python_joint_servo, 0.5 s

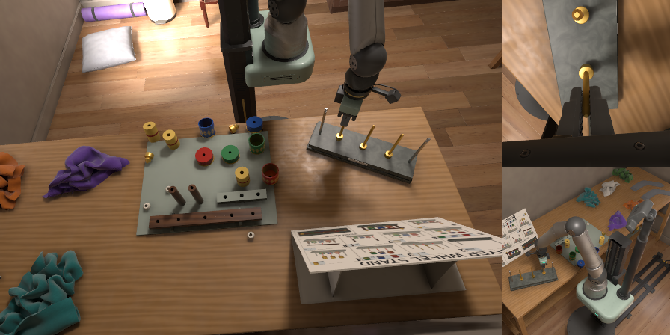R joints 57 17 -14 129 7 35 -48, 175 -357 136, 0 0 -100, -46 -89 0, 7. Torso joints 510. Base. Camera -83 -857 833, -3 47 -88, 100 -6 -6
arm.servo_j([0.988, 0.297, -0.244, 2.248, 0.123, 0.604, -0.844])
arm.gripper.move(0.007)
torso.move(0.510)
base.move(0.000, 0.000, 0.000)

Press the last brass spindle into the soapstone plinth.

arm.servo_j([0.993, 0.315, -0.240, 2.252, 0.132, 0.582, -0.853])
arm.gripper.move(0.000)
